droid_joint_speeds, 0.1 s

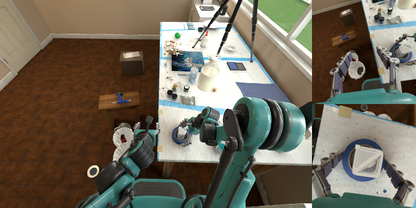R joints 10 28 157 25 94 -99, 420 -137 12, 1 42 -91, 100 0 1, 116. L joints -39 -28 125 -37 53 51, 383 52 191, 76 0 -64, 0 -100 0, 78. Torso joints 66. Camera 48 2 787, 62 2 -78, 3 -100 0

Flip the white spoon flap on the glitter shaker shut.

[-0.10, -0.47, -0.44, -0.16, -0.10, 0.35, 0.00, 0.00, -0.01, -0.01, 0.00, 0.00, 0.00, 0.32, 0.000]
